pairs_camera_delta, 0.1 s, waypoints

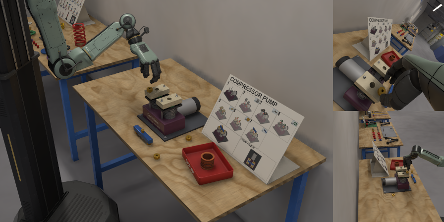R -77 -155 1856, 1 84 54, 65 40 -65, 39, tips 19 27 149, 31 85 150, 8 85 150, -13 48 79. Base. Camera 1103, -1 -84 -54

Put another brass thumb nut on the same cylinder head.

position x=+8 y=-15 z=+15 rotation rx=+0.0 ry=-4.1 rz=-2.5 grip=+1 thumb thumb_x=+0 thumb_y=-1 thumb_z=+0 index index_x=+0 index_y=+1 index_z=+1 ring ring_x=+0 ring_y=+0 ring_z=+0 | base forward=-1 left=+0 turn_left=+0.0
